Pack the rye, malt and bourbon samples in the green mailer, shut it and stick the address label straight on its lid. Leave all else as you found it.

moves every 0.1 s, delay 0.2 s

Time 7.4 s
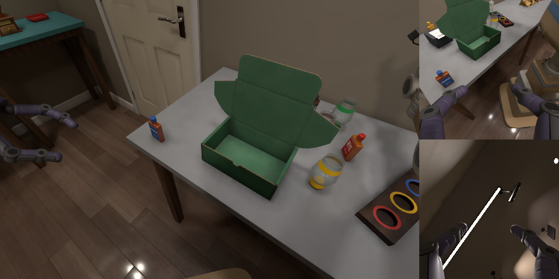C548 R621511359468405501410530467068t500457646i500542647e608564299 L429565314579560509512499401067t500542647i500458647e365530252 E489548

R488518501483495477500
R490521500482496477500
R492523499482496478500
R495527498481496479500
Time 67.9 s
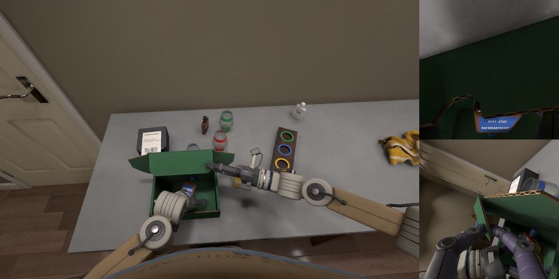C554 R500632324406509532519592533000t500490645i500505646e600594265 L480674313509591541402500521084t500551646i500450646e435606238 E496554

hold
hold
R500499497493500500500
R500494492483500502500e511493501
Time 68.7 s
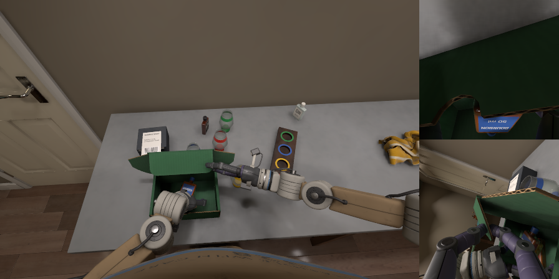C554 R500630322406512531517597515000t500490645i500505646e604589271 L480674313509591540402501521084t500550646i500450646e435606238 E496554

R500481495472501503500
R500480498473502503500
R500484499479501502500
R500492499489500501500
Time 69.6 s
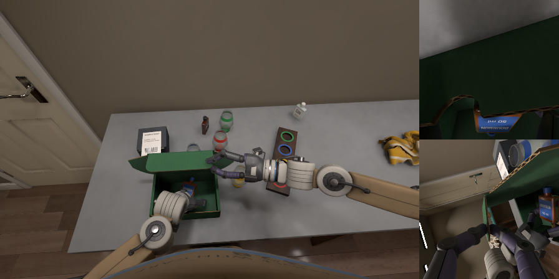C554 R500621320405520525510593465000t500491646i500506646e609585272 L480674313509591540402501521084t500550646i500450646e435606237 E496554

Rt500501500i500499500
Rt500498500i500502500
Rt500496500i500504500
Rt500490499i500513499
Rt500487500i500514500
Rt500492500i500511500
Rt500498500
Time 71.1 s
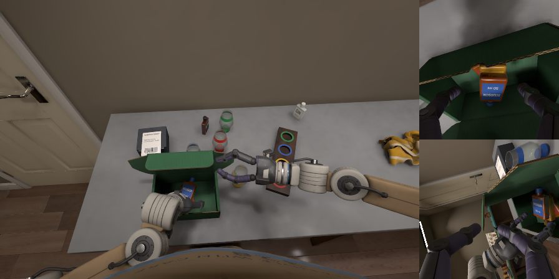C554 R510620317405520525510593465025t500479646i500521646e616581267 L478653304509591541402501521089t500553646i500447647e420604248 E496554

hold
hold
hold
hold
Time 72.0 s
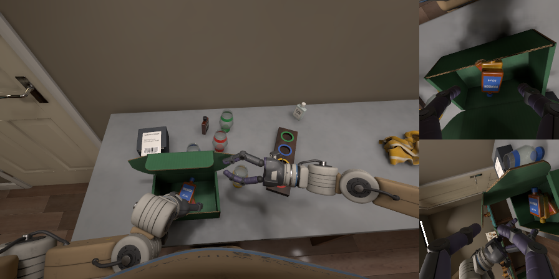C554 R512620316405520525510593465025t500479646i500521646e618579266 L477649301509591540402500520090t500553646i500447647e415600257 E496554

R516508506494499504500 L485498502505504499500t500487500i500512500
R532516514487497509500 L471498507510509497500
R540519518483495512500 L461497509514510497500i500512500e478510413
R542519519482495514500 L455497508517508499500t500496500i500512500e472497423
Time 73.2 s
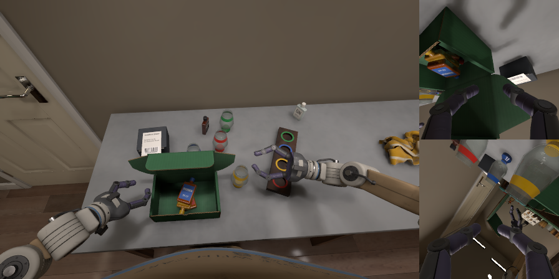C554 R538634330403502524480551416025t500479646i500521646e610585270 L443642311533565569413491549034t500528646i500477647e379587221 E496554

R493492504477511489500 L473482522502519496500t500495499i500506498
R489492503477511488500 L476484525500519495500t500499500i500499500
R483494500478511488500 L485490523499518492500t500499500
R478496498478510487500e494502508 L494495519499518490500
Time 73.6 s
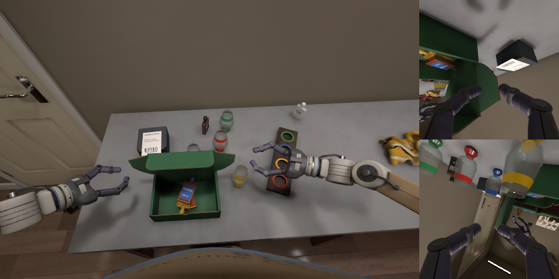C554 R536632333411528536469519407025t500479646i500521646e618583261 L428634320557557559432492573023t500522646i500482646e365570234 E496554

R482498498484507491500 L500498511500513492500i500498501
L502498504500506496500
R499499498499501499500
L502498497500500500500
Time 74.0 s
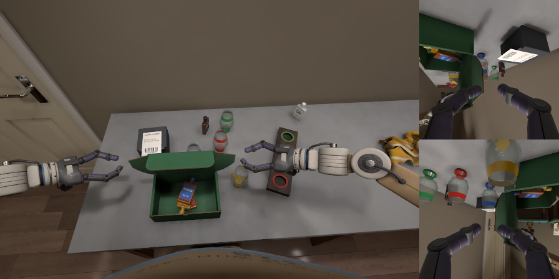C554 R529632332421550536459500409025t500479646i500521646e616583263 L426632326574550545448500585024t500521646i500480646e368572244 E496554

hold
hold
hold
hold
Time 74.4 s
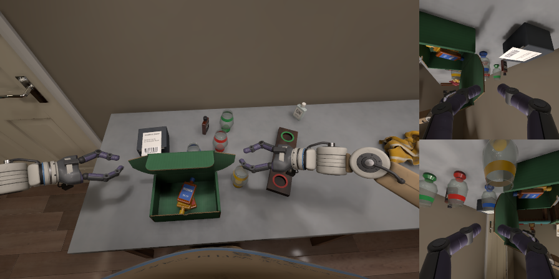C554 R529632332421550536458500409025t500479646i500521646e616583263 L426632326574550544448500586025t500521646i500479647e368572244 E496554

R502499499 L501499499
L502499499
hold
hold
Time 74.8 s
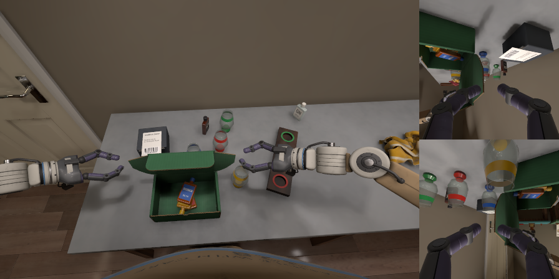C554 R529632332421550536458500409025t500479646i500521646e616583263 L426632326574550544448500586025t500521646i500479647e368572244 E496554

hold
R491504498 L509505500
R482510498 L518510500
R480512498 L521511501
R484510499 L518509501
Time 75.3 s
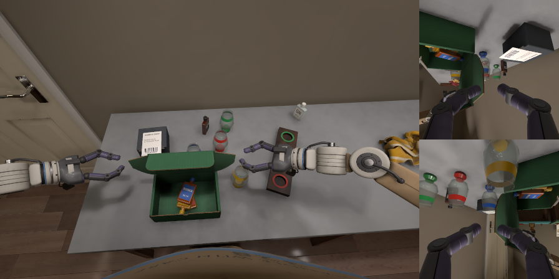C554 R528633332421550536458500409025t500479646i500521646e615584263 L428633327574550544448500586025t500521646i500479647e369573245 E496554

R486508498 L516508500
R487507498 L514507499
R491504498 L509504499
hold
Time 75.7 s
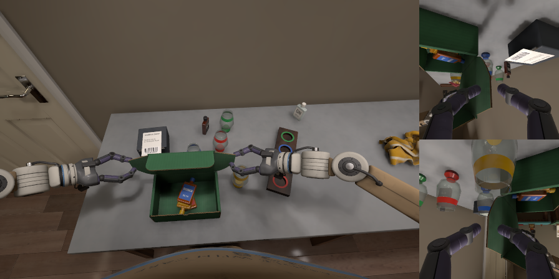C554 R520638332421550536458500409025t500479646i500521646e610588264 L436638327574550544448501586025t500521646i500479647e373577246 E496554

hold
R501499499499500500500
hold
hold
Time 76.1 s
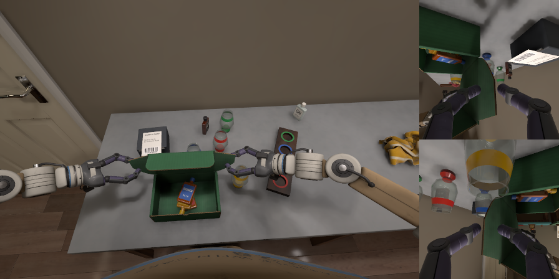C554 R518639332421550536458500409025t500479646i500521646e608589265 L438639327574550544448500586025t500521646i500479647e374579247 E496554

hold
hold
R501498498
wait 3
Rt500504500i500496500 Lt500496500i500505500
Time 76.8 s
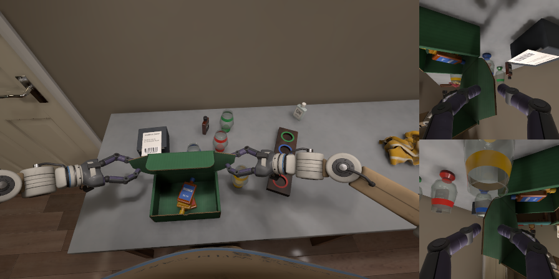C554 R518639332421550536458499409025t500479646i500521646e608589265 L438639327574550544448500586025t500521646i500479647e374579247 E496554

hold
Rt500504500i500496500 Lt500496500i500505500
Rt500504500i500496500 Lt500496500i500505500
Rt500504500i500496500 Lt500496500i500505500
Rt500504500i500496500 Lt500496500i500505500
Rt500504500i500496500 Lt500496500i500505500
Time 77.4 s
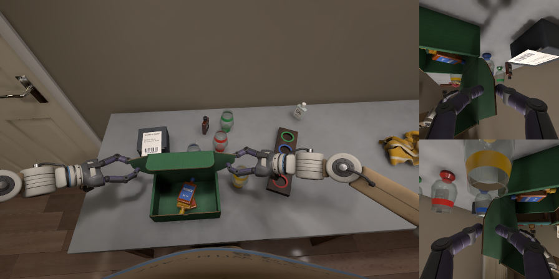C554 R518639332421550536458499409015t500485646i500516646e608589265 L438639327574550544448500586013t500516646i500486647e374579247 E496554

Rt500504500i500496500 Lt500496500i500505500
Rt500504500i500496500 Lt500495500i500505500
Rt500504500i500496500 Lt500500501i500503500
Rt500499500i500495500 Lt500495498i500509496
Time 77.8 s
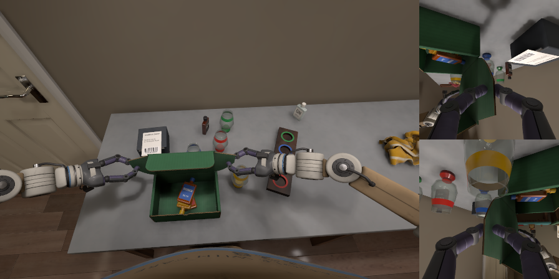C554 R518639332421550536458499409005t500490646i500511646e608589265 L438639327574550544448500586004t500511646i500491647e374579247 E496554

Rt500503499i500496499 Lt500490494i500517491
Rt500509496i500488494 Lt500485492i500522488
Rt500515493i500482490 L500498499501499500500
R500499498501506500500t500515492i500480489 L501498497501493500500
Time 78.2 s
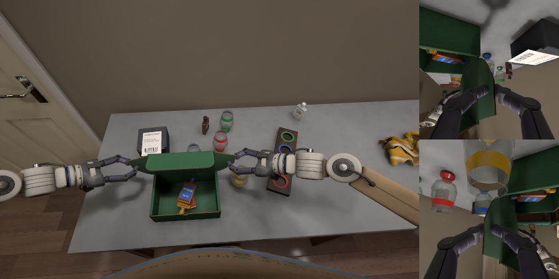C554 R518639332421550536458499409003t500490646i500509647e608589265 L438639327574550544448501586001t500510646i500493647e374579247 E496554

R499498495501518500500t500515493i500479489 L502498495501481500500
R498498490500527500500t500514493 L504498490500472500500
R497498487500531500500 L506498486500467500500
R496498485501532500500 L508498485501466500500
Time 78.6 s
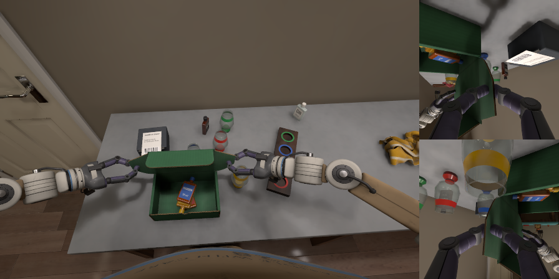C554 R518639331425550544449500414000t500492645i500508646e608591260 L438639327569550553439500579000t500509645i500493646e374580240 E496554

R495498484501532500500 L509498486501467500500
R494499483500529500500 L510498486501469500500
R492500482500525500500 L510499486501471500500
R490501482500518500500 L512500485501477500500
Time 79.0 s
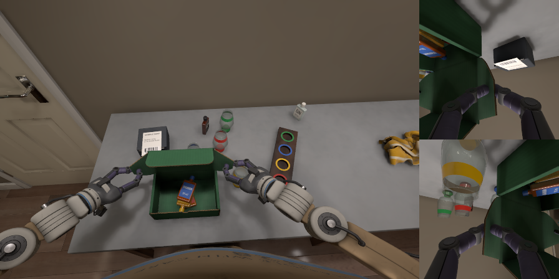C554 R516639327450550571418500443000t500492646i500509646e595601241 L440639322538550578410500544000t500510646i500493646e382589223 E496554

R489501483 L514501485501485500500
R487501485 L518500486502492500500
R484502486501501500500 L520501489503497500500
R482503488 L521502491503500500500
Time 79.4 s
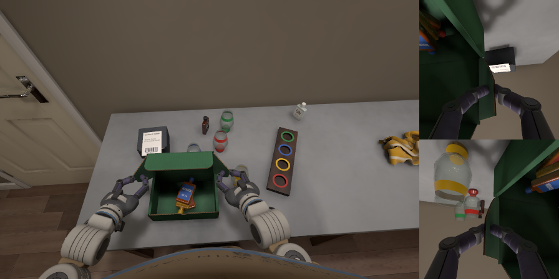C554 R511639320469550581406500465000t500492645i500507646e575605227 L445639316511549586401500513000t500509645i500494646e406599209 E496554

R482504490501500500500 L521504492504500499500
R485503493 L517503494504500499500
R492501496 L510501497
L504500499
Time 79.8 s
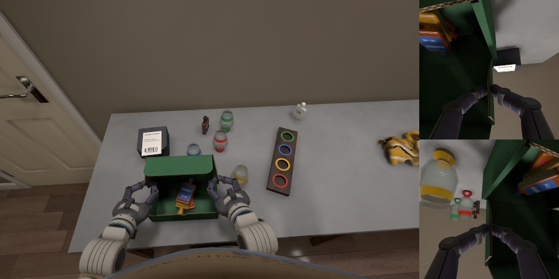C554 R504641315470549582406500465000t500494644i500507646e569605224 L453641312510545589401500511000t500508644i500494646e414600206 E496554

hold
hold
R497505494501500501500 L501505494503501500500
R495510488502500501500 L500512488507501499500
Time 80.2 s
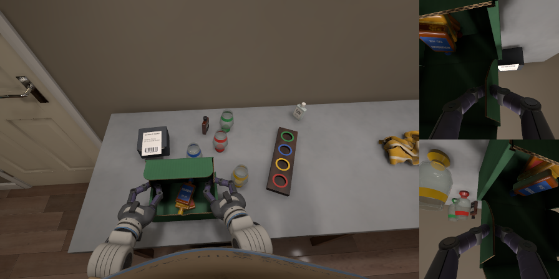C554 R503641315470549582406500466000t500494644i500508646e568605224 L454641312510544589401500511000t500508644i500494646e414600206 E496554

R496514486502500501500 L500517485510501499500
R498516487502500501500 L501518487510501499500
R501518489502500501500 L500519489510501499500
R503518491502499501500 L499519491509501499500
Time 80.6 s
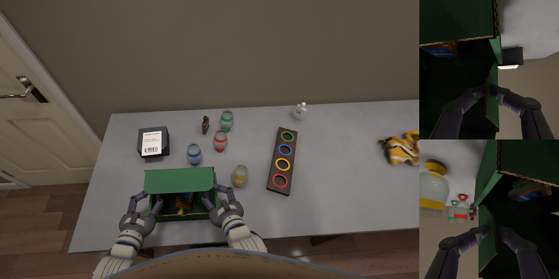C554 R502646310471546584406500467000t500494644i500508646e568604222 L454647308511532594401500512000t500508644i500494646e414600204 E496554

R503512494t500511495i500479488 L499513494505501499500
hold
hold
L500500500500500500500
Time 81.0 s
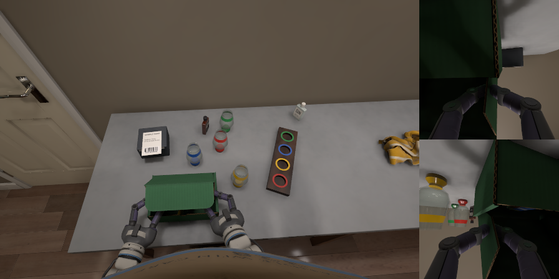C554 R503651308470544585406500466000t500494644i500508646e569604221 L453652305512524596401500512000t500508644i500494646e416600204 E496554

Lt500488495i500521488
hold
Lt500491497i500516492
Lt500497499i500506498
Lt500501500i500499500
L501499500t500503500i500497500
Lt500505499i500495499
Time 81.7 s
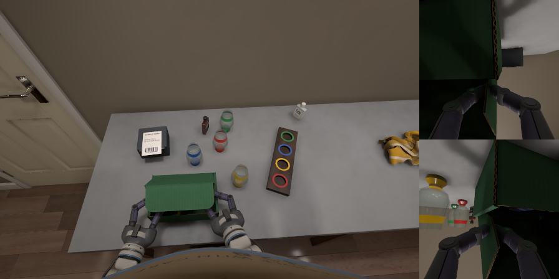C554 R503651308470544584406500466000t500494644i500508646e569604221 L453652305512524596401500512000t500508645i500493647e416600205 E496554

Lt500519500i500481499
Lt500529500i500471500
Lt500541499i500465500
R500500500500500500500 Lt500526499
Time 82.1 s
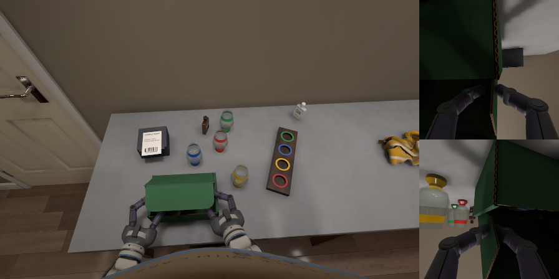C554 R503651308470544584406500466000t500494644i500508646e569604221 L454652305512524596401500512033t500527645i500477646e416600204 E496554

Ri500478487 Lt500510501
Lt500498501i500494500
hold
L500499498
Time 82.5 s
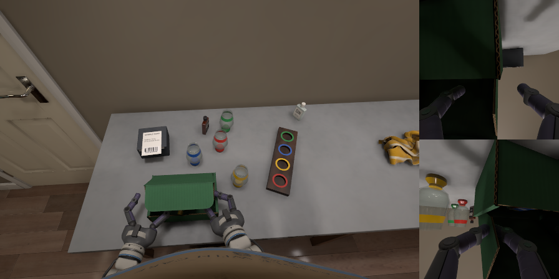C554 R503651308470544585406500466000t500494644i500508646e569604221 L454652305512524596401500512081t500551646i500453646e416600205 E496554

L500499491
L501499481
L500498471
L498494464499502499500
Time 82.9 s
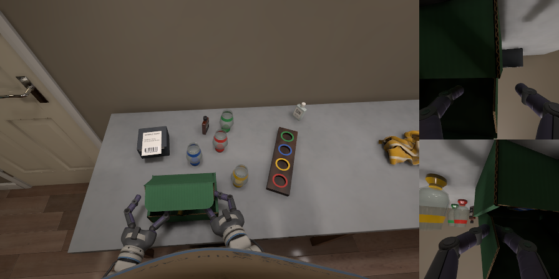C554 R503651308470544585406500466000t500494644i500508646e569604221 L454652301512524596401500512081t500549646i500452647e416599202 E496554

L489484465497511496500
L481474471494520492500
L477466483493525490500
L479462496494526491500
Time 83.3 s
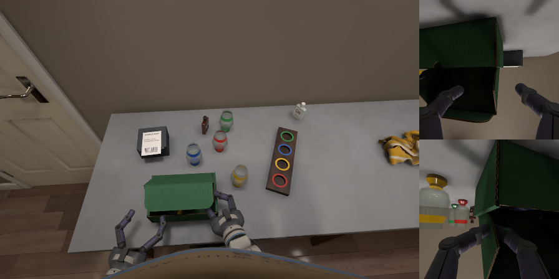C554 R503651308470544585406500466000t500494644i500508646e568604221 L449646287527528592404506526081t500549646i500452647e398589195 E496554

L488460514494527494500
L498462530494528498500
L508468539493528502500
L514477540493528505500
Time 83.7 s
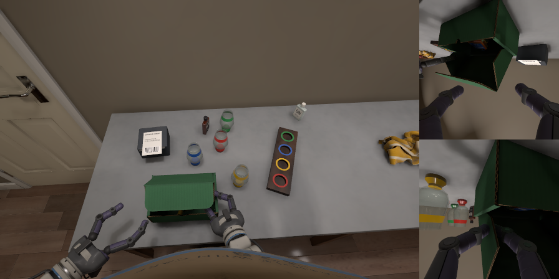C554 R503651308470544585406500466000t500494644i500508646e569604221 L446631291561532572421518559081t500549646i500452647e371572211 E496554

L517483535492527506500
Rt500510496 L519488528492527507500
L522492522491527508500
L525494519491526508500
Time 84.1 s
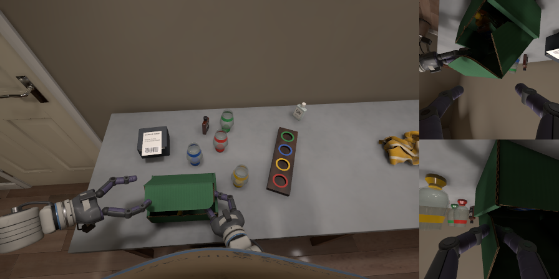C554 R503651307470544584406500466000t500494644i500508646e569604221 L453624304581544540448521583081t500549646i500452647e366571234 E496554

L528495517490527508500
L527496514491525508500
L518496508494516506500
L508497502
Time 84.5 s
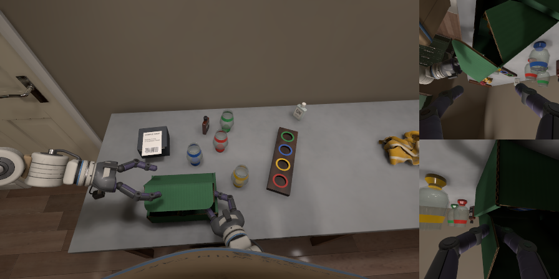C554 R503651307470544584406500466000t500494645i500508646e569604221 L463623309583556503478529593081t500549646i500452647e377575262 E496554

L502498498500501501500
hold
hold
L500509497500500501500t500493500i500506500
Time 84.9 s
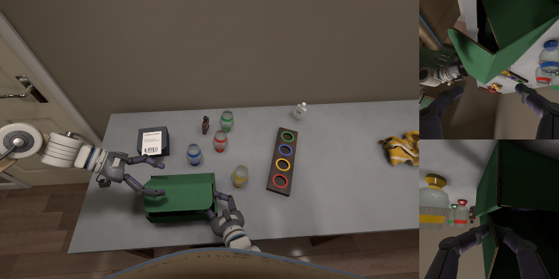C554 R503651307470544585406500466000t500493645i500507646e569604220 L465623310582558498482530594081t500549646i500452647e379574266 E496554

L499519493t500487500i500512500
L499521492i500512500
L500519492t500500501i500501500
L501514494500500500500t500494500i500510499
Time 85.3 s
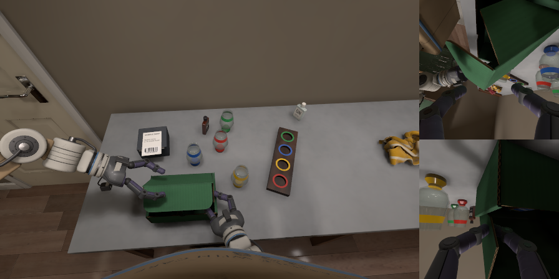C554 R503651307470544584406500466000t500494645i500508646e569604220 L464629308581558497482530594061t500538646i500461647e380576265 E496554

L501509496t500497500i500504500
Ri500477487 L501504498t500491498i500513498
Lt500489498i500515497
L501500498504500501500t500492499i500513498
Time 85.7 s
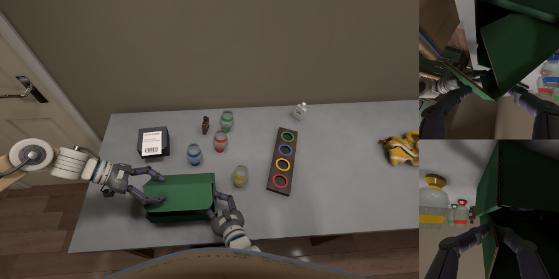C554 R503651307470544584406500466000t500494645i500508646e569604220 L464634307581558497482530594053t500535646i500466646e381578264 E496554

L501501498508500501500i500507499
L501502498510500501500i500502500
L501503498510500500500t500498500i500500501
L501502498507500500500t500499500i500498501
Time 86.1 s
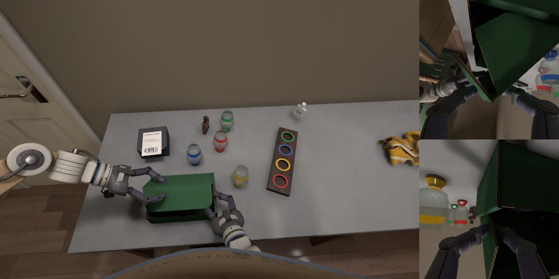C554 R503652307470544584406500466000t500493645i500507646e569604220 L464634306581559502482521596039t500530645i500474645e379578260 E496554

hold
Lt500500501i500498500
Lt500501500
hold
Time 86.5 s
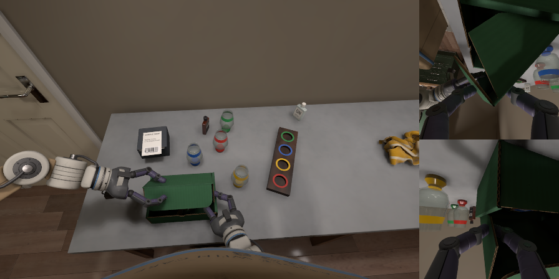C554 R503652307470544584406500466000t500493645i500507646e569604221 L464635306581558506482515597041t500530645i500472646e378578259 E496554

Lt500501500
hold
Rt500507497i500483491 Li500499501
Rt500502499i500495498
Rt500499500i500501500
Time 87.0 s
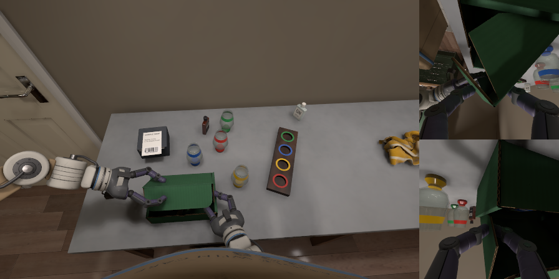C554 R503652307470544584406500466000t500493645i500507646e569604221 L464635306581558506482515597043t500531646i500471646e378578259 E496554

Rt500497500i500503500
Rt500495500i500505500
Rt500489501i500509500
Rt500491501
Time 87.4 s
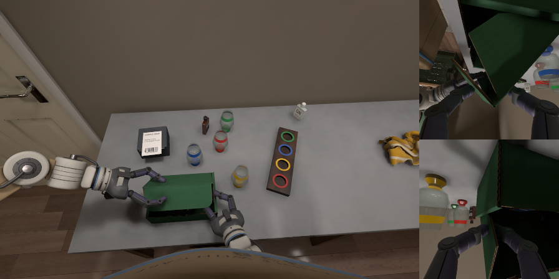C554 R503651307470544584406500466003t500491645i500510646e569604221 L464635306581558506482515597045t500531646i500469647e378578259 E496554

Ri500505500
hold
hold
R501499497
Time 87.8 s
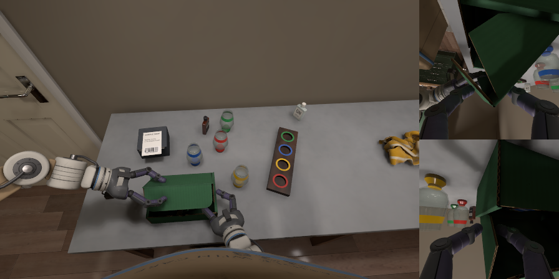C554 R503651307470544584406500466020t500481646i500518647e569604221 L464635306581558506482515597045t500531646i500469647e378578258 E496554

R502499491
R502499484
R502499477
R502499473
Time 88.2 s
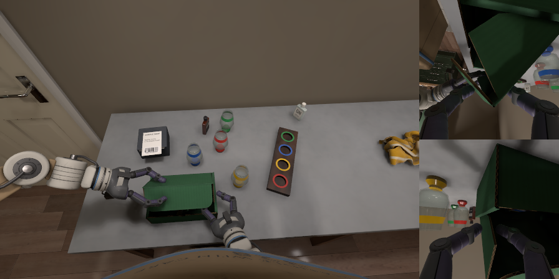C554 R503651304470544584406500466020t500481646i500518646e570603218 L464635306581558506482515597045t500531646i500469647e378578258 E496554

R503498472
R502499474
R502499484
R501499494
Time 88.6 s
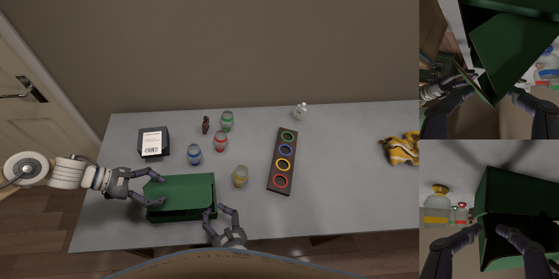C554 R504651293470544584406500466020t500481646i500518646e571601212 L464635306581558506482515597045t500531646i500469647e378578259 E496554

hold
hold
hold
R503499498 L501500500501500501500
R511497493 L501502499508500501500t500495499i500509498
